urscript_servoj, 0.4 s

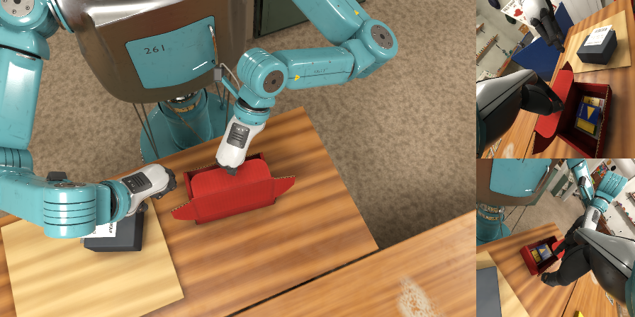R joints 72 33 -40 97 100 -101 -50, 459 -139 219, 3 1 -100, -32 95 0, 31, tips 15 16 125, 15 79 125, 6 43 75. L joints 76 29 -63 124 56 -85 40, 438 24 184, 1 0 -100, -72 70 -1, 0, tips 15 -42 125, 17 -51 125, 6 -45 63. Torso joints 269. Base. Camera 705 -64 930, -34 13 -93, 37 93 -1
servoj([1.2564, 0.5770, -0.7036, 1.6957, 1.7375, -1.7670, -0.8649]) # right
rq_move(173) # right
set_thumb([0.015, 0.016, 0.125]) # right
set_index([0.015, 0.079, 0.125]) # right
set_middle([0.006, 0.043, 0.075]) # right
servoj([1.3277, 0.5048, -1.0994, 2.1591, 0.9748, -1.4868, 0.6910]) # left
rq_move(255) # left
set_thumb([0.015, -0.042, 0.125]) # left
set_index([0.017, -0.051, 0.125]) # left
set_middle([0.006, -0.045, 0.063]) # left
set_torso([0.269])
set_base([0.000, 0.000, 0.0000])

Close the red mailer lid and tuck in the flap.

servoj([1.3905, 0.4692, -0.8618, 1.5135, 1.8186, -1.7989, -1.1190]) # right
rq_move(179) # right
set_thumb([0.015, 0.017, 0.125]) # right
set_index([0.015, 0.076, 0.125]) # right
set_middle([0.006, 0.043, 0.074]) # right
servoj([1.3257, 0.5060, -1.1012, 2.1578, 0.9730, -1.4862, 0.6895]) # left
set_thumb([0.016, -0.049, 0.122]) # left
set_index([0.018, -0.045, 0.123]) # left
set_middle([0.006, -0.046, 0.062]) # left
set_base([0.000, 0.000, 0.0001])
